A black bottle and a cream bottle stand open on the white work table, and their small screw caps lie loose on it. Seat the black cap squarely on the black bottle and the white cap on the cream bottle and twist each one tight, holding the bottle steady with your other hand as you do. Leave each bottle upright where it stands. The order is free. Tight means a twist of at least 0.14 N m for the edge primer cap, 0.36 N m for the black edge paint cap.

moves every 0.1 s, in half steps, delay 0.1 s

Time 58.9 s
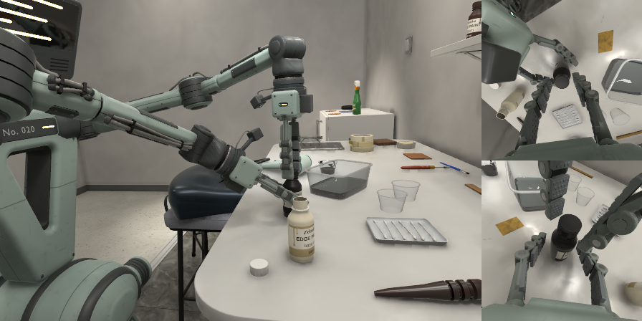C512 R524557408580557520524500403065e434492328 L525540409501600500537500593046e468496470

R457476477498498508500 L497466497500428506500e494480477
R451478462495498517500 L494466494500408515509e495484463
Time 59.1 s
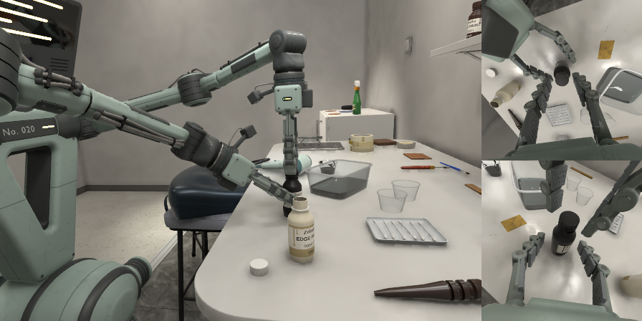C512 R519554406578559520525500403070e431489324 L525536408498600500510500599046e467493467

R451486448492498527500 L489472486496402522500e498492460
R455488436491500535496 L487478481489400528516e497498476
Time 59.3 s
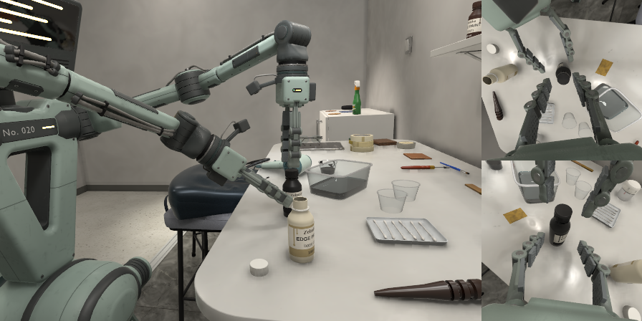C512 R513553400572566519526500403070e427482321 L524532407491600496472501596053e466492463

R465490429489506545500 L485486479482402530500
R477492424486510552492 L487488479477402528507
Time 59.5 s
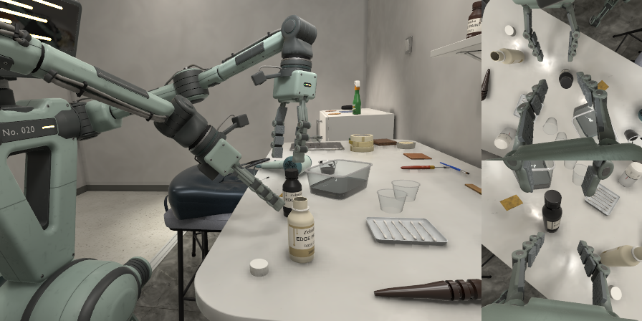C512 R509552392561578515524500403068e423476319 L522531405483597485438501579062e467493463

R482490421487510557500 L488490478470402524500
R483486418487510557496 L489490476465404519510e501540628
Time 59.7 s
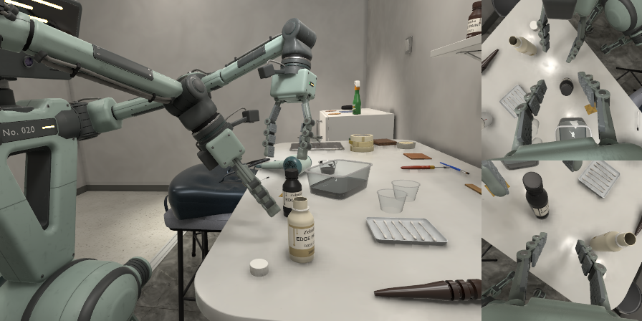C512 R507550383544589509520500402062e422475319 L520530402483593468413501550069e468497474

R483486418490506553500 L489488476461406511500e490538637
R488490417492504548500 L490490478459406504510e478536633
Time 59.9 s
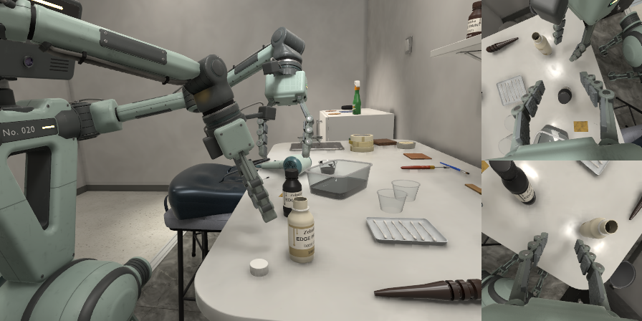C512 R505549374525597505517500402058e423476320 L519529399495587451401502515077e467501489

R491494426493502538500 L492492479463414499500
R493500439494500527500 L493494481466424494500
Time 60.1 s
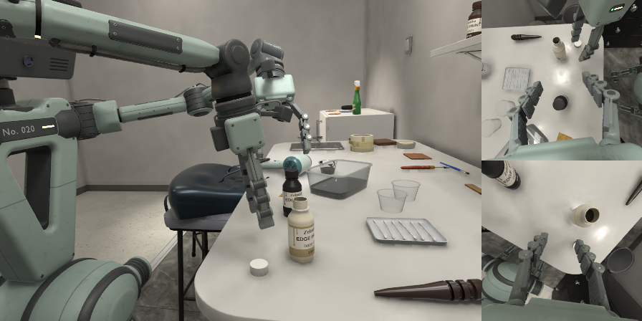C512 R504548366511599503517501401058e425478321 L519528397514579440402502480084e464504501

R493502448496500522500 L493494481470430489507
R493504462496502513497 L495496482473434486500
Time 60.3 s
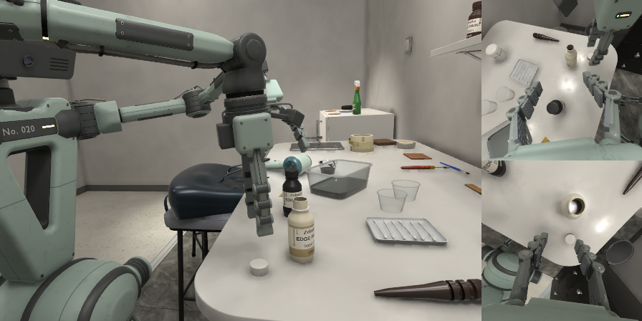C512 R503548360502600501517501401058e426479322 L518527395535571439412503453090e462504507

R495506475497502503497 L499500481477438485500
R495506482 L504504480481446486500
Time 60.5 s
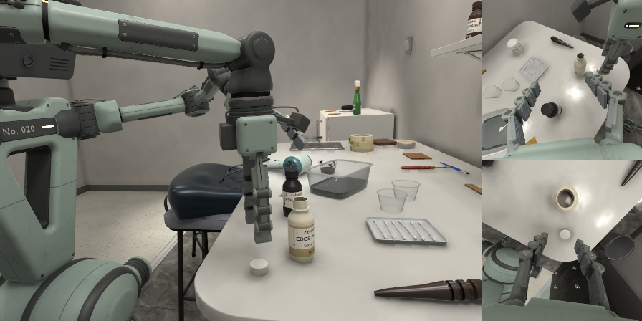C512 R503549357500600500516500401058e426480321 L518527393553563444426503433091e461504508

R499504489500500500500 L513510477486468490500
L520516481495486496500
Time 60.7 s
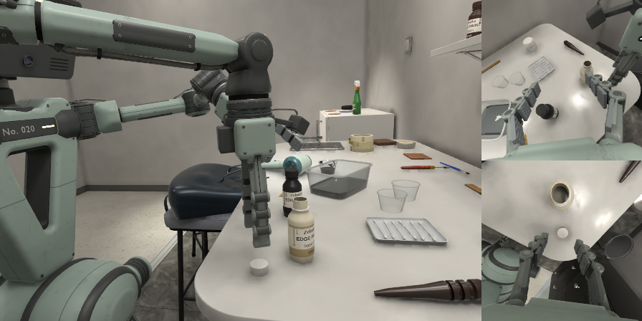C512 R502549355500600500516500401055e425480320 L519528390563557448436502423091e463505505

L515512492
hold
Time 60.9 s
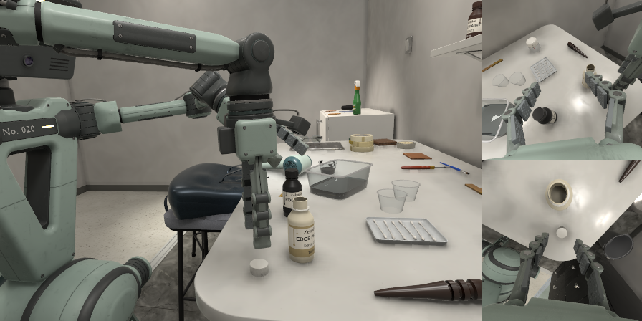C512 R502549355500600500516500401055e425480320 L521530389565557450437502422091e464505502

hold
R500500500
L500500500
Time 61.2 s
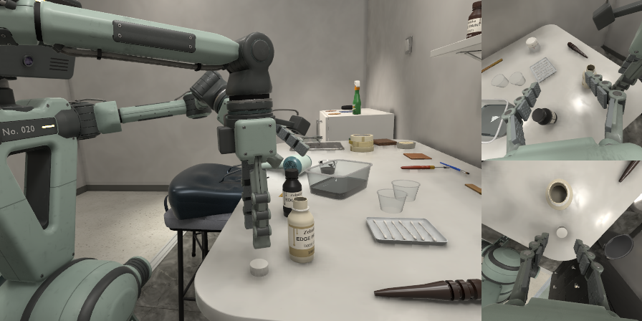C512 R502549355500600500516500401055e425480320 L521530389564557449437502422091e464505503

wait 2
R500518500500500500495
R500538500500500500489
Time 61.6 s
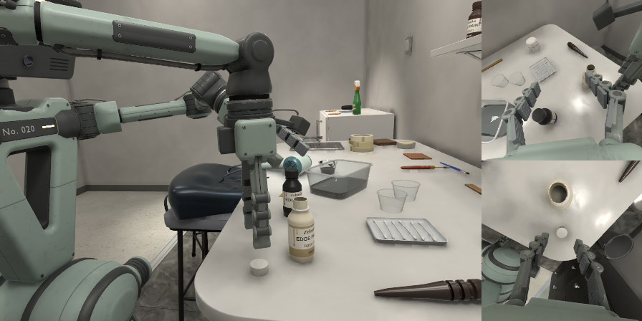C512 R502549355500600500516500401055e425480320 L521530389564557450437502422091e464505503

R500552500
R502554501500500500487
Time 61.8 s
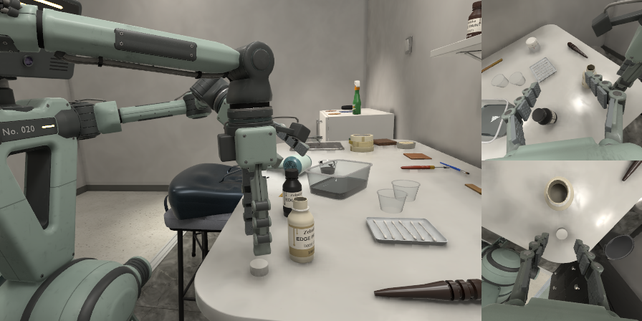C512 R502555355500600500516500401055e426483319 L521530389564557450437502422091e464505503

R500542500
R500526500
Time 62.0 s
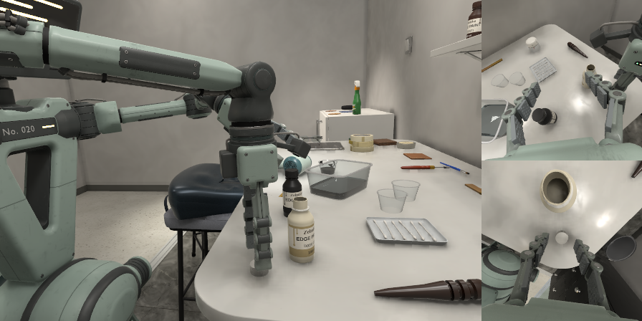C512 R503559355500600500516500401051e427485319 L521530389564557450437502422091e464505503

R500510500
hold
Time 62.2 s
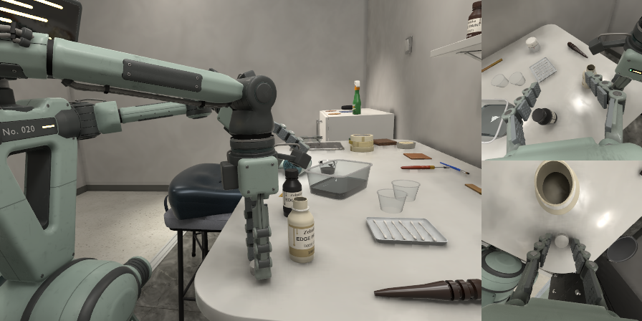C512 R503563355500600500516500401042e427486319 L521530389564557450437502422091e464505503

hold
R500500500500500500460
R500500500500500500460
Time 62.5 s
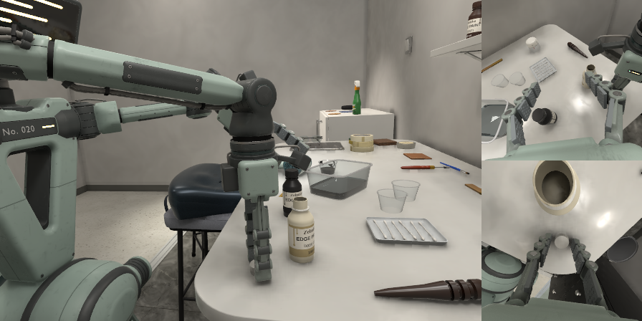C512 R503563355500600500516500401042e427486319 L521530389564557450437502422091e464505503

R500500500500500500460
R500500500500500500461
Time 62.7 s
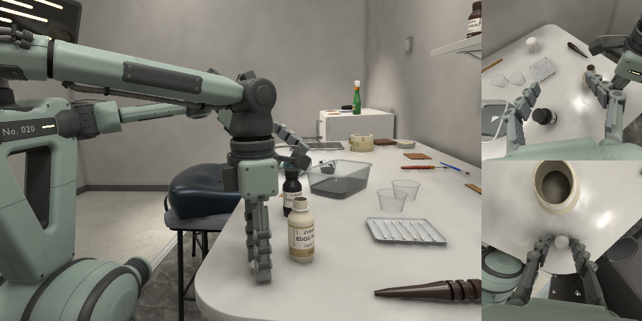C512 R503563355500600500516500401035e427486319 L521530389564557450437502422091e464505503

hold
hold
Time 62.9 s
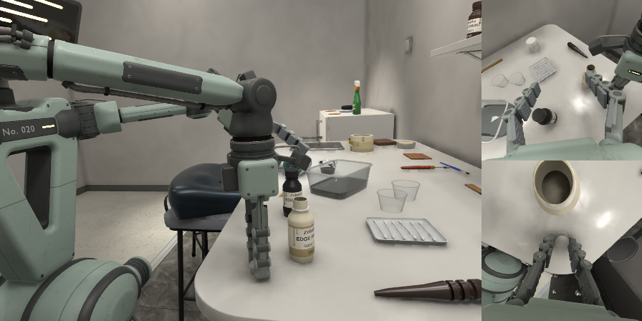C512 R503563355500600500516500401028e427486319 L521530389564557450437502422091e464505503

R502492501
R502474499500502500500
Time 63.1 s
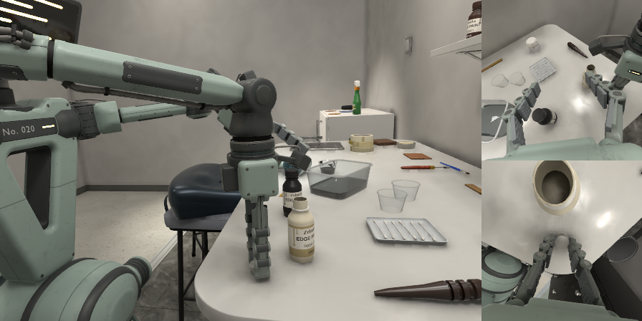C512 R503563355500600500516500401027e427486319 L521530389564557450437502422091e464505503

R507448498500504500500e497476510 L493506496498502499500e499498502
R512422495500506500500e497468516 L479518487
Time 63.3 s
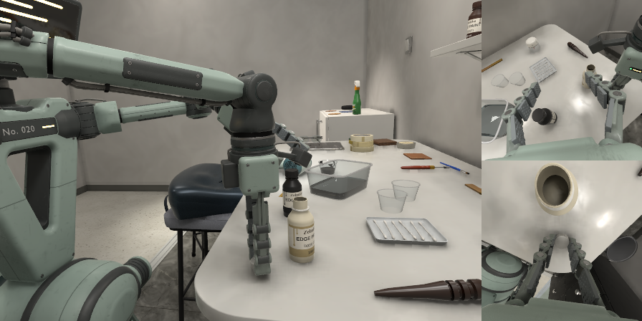C512 R503559355500600500515500401027e427484320 L521530389564557449437502422091e464505503

R514404494500506500500e498464520 L461536478499504502500
R514400496500506500500e499464525 L444552464499508502500
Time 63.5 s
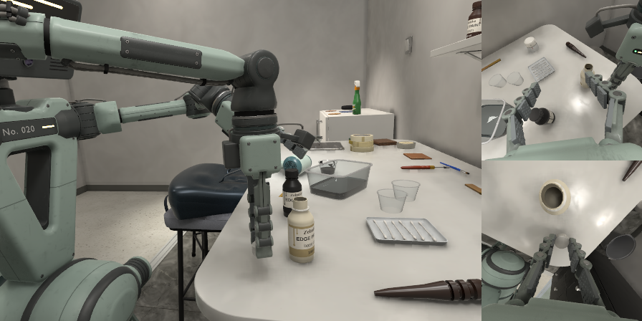C512 R505549355500600500512500401027e426480322 L518532387564557448436501423091e464507502

R526414510500508500500 L445558454500504500500
R544438526500510500500 L458554445500496500500
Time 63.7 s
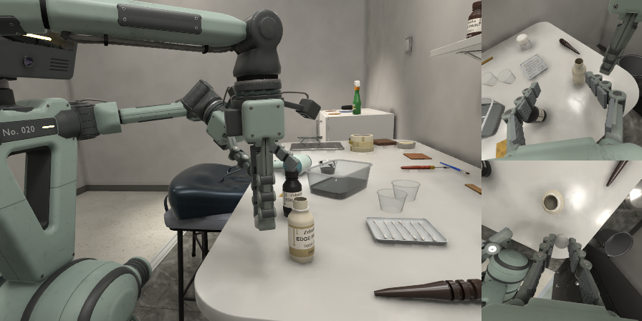C512 R506538355500600500510500400027e427477326 L511539383562557446434501425091e465510499

R556468536498510501500 L482544451499492502500
R555496538498510499500 L504528466499494502500
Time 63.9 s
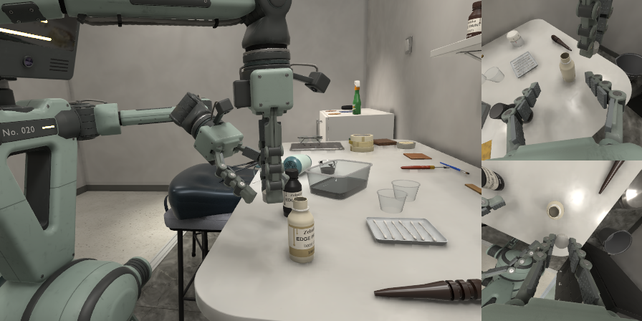C512 R512532358500600501506501400027e433477335 L507545377563557448436501423091e467513492

R545512532498508499500 L513514483498496499500
R530516519
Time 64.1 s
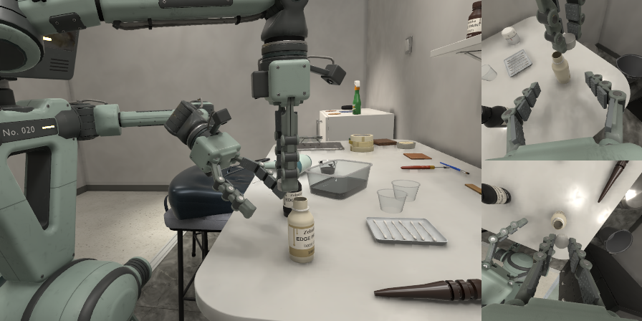C512 R518532362499600500502500400027e437480343 L508547374564557449438500422091e467515489

R516514509501502498500
hold
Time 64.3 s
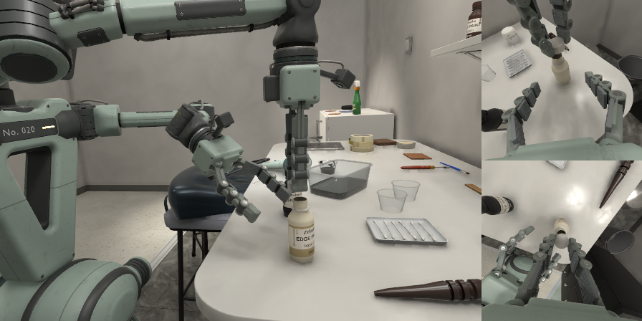C512 R520534364499600500501500400027e438482346 L509547373565557449438500421091e467515489

hold
L500500500
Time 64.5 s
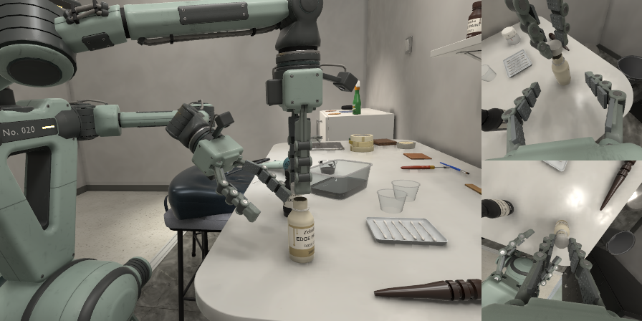C512 R521534364500600500501500400027e438482345 L509547373565557449438500421091e467515490

hold
L506504495499500502492
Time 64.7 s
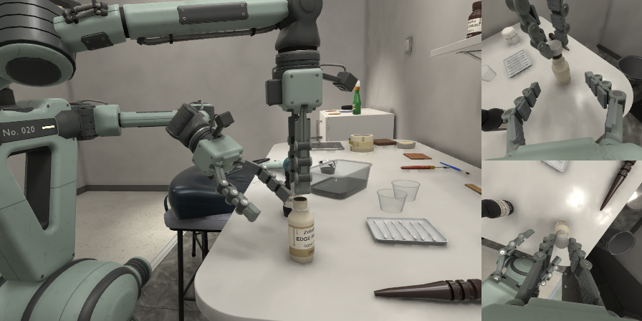C512 R521534364500600500501500400027e438482345 L509547373565557449438500421091e467515490

L516512488e502500486
L527524479502500501478e504502480
